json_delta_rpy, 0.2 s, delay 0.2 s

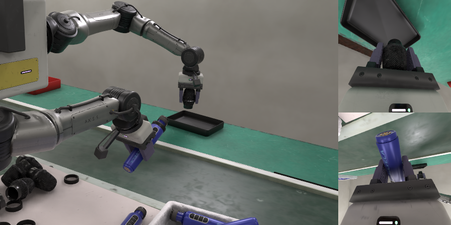R 471 87 134, 6 50 -87, -99 12 0, 36. L 329 659 112, 0 0 -100, -88 -47 1, 52. Camera 985 -750 581, -44 84 -32, 87 48 7

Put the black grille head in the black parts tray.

{"right": {"grip": 0.00}, "left": {"position": {"x": -0.6, "y": 0.5, "z": -14.3}, "grip": 0.48}}
